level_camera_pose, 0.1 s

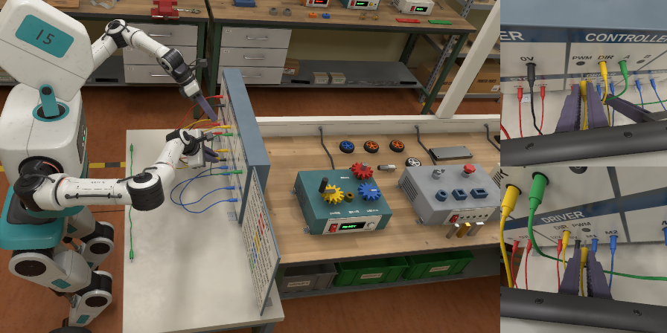R 11 1085 1175, 48 71 51, 16 50 -85, 11. L -8 965 1270, 61 79 -10, 18 -26 -95, 11. Base. Camera 1204, 9 68 72, 99 -13 0
R503771544548571551516550415011 L498741568561579490518474405011 B500500500

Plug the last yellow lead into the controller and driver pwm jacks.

R504771544549571551516550415000 L499741568561579490518474405000
